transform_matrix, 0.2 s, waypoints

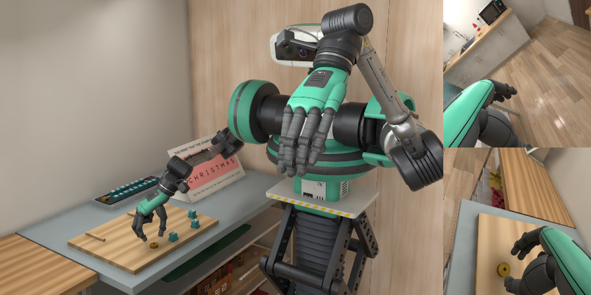R 302 -398 58, 0 0 -100, 85 -52 0, 35, tips 15 21 124, 24 72 125, 6 72 125, -9 40 66, -21 39 59. L 562 248 494, 0 0 -100, -100 0 0, 96, tips 15 12 123, 21 -106 124, 4 -106 125, -13 -107 122, -28 -104 102. Base. Camera 1192 578 728, -75 -59 -29, -61 79 -3
right matrix: 0.523 0.852 -0.002 0.302 0.852 -0.523 0.000 -0.398 -0.001 -0.002 -1.000 0.058; gripper: 0.035; thumb: 0.015 0.021 0.124; index: 0.024 0.072 0.125; middle: 0.006 0.072 0.125; ring: -0.009 0.040 0.066; little: -0.021 0.039 0.059
left matrix: 0.001 -1.000 -0.002 0.562 -1.000 -0.001 -0.003 0.248 0.003 0.002 -1.000 0.494; gripper: 0.096; thumb: 0.015 0.012 0.123; index: 0.021 -0.106 0.124; middle: 0.004 -0.106 0.125; ring: -0.013 -0.107 0.122; little: -0.028 -0.104 0.102
base: 0.000 0.000 0.000

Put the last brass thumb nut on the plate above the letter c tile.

right matrix: 0.524 0.852 -0.001 0.304 0.852 -0.524 0.000 -0.393 0.000 -0.001 -1.000 0.043; gripper: 0.036; index: 0.024 0.073 0.125; middle: 0.007 0.072 0.125
